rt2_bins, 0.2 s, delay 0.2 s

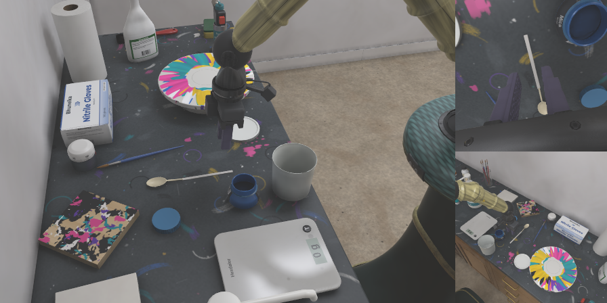R 565 -147 994, 9 0 -100, 0 100 0, 26. Camera 701 556 1622, -15 -72 -68, -98 21 -1

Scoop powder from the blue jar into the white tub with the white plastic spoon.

0 128 128 118 128 128 128 194
